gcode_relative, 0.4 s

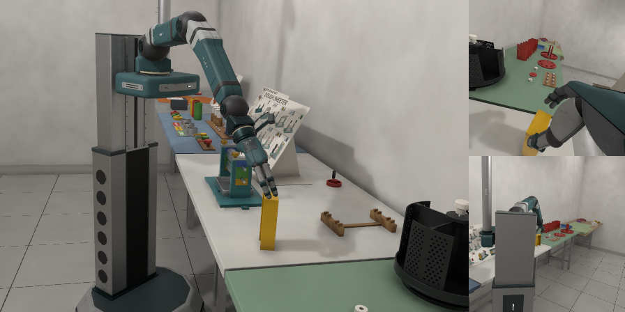R 777 -284 1018, 36 26 -90, 58 -81 0, 70, tips 15 4 124, 21 89 125, 4 89 125. Base. Camera 1312 -1234 1389, -55 79 -26, 81 58 6

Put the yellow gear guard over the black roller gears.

G91 G1 X-0.2 Y0.0 Z-27.6 A0.0 B0.0 C0.0 S66.1
M100 (thumb) 0.0 1.3 0.0
M100 (index) -1.0 -0.2 0.0
M100 (middle) -0.1 -0.6 0.0
